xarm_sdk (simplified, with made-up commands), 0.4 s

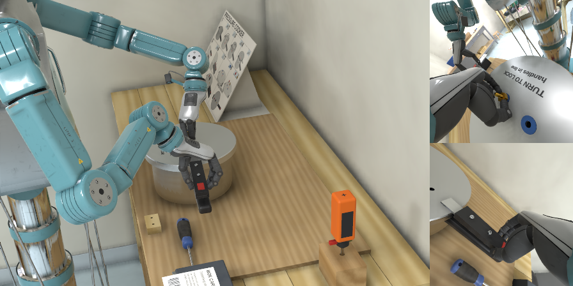R 401 -159 157, 0 0 -100, 98 -18 0, 27, tips 15 24 124, 21 66 126, 4 66 125. L 448 76 149, 0 -1 -100, 46 89 -1, 8, tips 18 -30 107, 18 -63 108, 7 -44 66. Base. Camera 34 -1503 994, 26 85 -46, 94 -33 -7
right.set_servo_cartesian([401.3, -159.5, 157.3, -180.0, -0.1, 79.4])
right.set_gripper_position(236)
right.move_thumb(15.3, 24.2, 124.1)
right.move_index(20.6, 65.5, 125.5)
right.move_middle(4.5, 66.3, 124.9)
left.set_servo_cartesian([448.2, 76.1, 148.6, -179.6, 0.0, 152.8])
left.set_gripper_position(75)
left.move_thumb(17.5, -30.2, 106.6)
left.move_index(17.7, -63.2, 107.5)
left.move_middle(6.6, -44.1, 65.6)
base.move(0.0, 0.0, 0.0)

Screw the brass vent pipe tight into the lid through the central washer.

right.set_servo_cartesian([401.2, -159.0, 157.4, -179.9, -0.1, 79.5])
right.set_gripper_position(105)
right.move_thumb(16.4, 44.2, 119.1)
right.move_index(20.3, 50.7, 120.7)
right.move_middle(3.9, 61.7, 123.2)
left.set_servo_cartesian([447.2, 75.5, 148.5, -180.0, 0.1, 153.5])
left.set_gripper_position(119)
left.move_thumb(17.5, -27.2, 106.6)
left.move_index(17.8, -65.4, 107.6)
left.move_middle(6.6, -44.1, 65.3)
